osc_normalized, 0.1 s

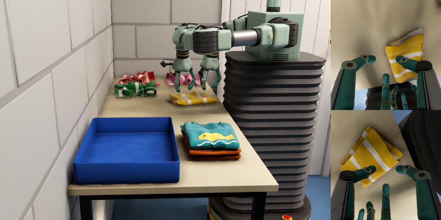R 311 -30 97, 8 -13 -99, -50 85 -15, 53, tips 0 -34 147, 30 18 147, -30 17 147. L 441 32 104, -3 -15 -99, 45 -89 12, 53, tips 0 34 147, 30 -17 147, -30 -17 147. Base. Camera 600 1597 506, -5 -95 -31, -100 5 1

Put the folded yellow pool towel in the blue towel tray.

[-0.001, 0.009, -0.005, -0.010, -0.013, -0.063, 0.26, 0.000, 0.000, 0.000, 0.000, 0.000, 0.000, 0.000, 0.000, 0.000, -0.003, -0.018, -0.011, -0.010, 0.004, -0.047, 0.25, 0.000, 0.000, 0.000, 0.000, 0.000, 0.000, 0.000, 0.000, 0.000, 0.000, 0.000, 0.000]
